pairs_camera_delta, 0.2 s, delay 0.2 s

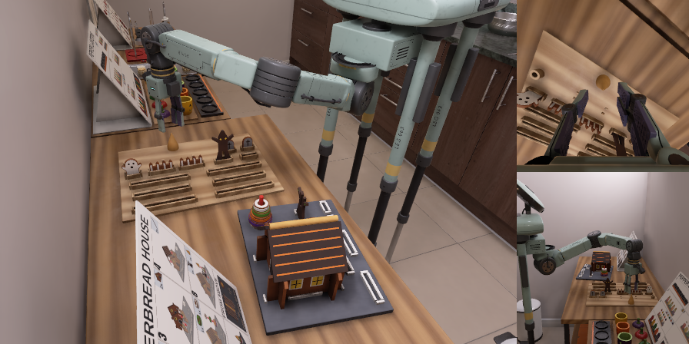R -265 -148 1073, -3 81 59, 62 -45 65, 48. Base. Camera 618, 3 -81 -59

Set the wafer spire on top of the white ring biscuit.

position x=+0 y=+8 z=+5 rotation rx=+0.1 ry=-0.1 rz=+0.3 | base forward=+0 left=+0 turn_left=+0.0
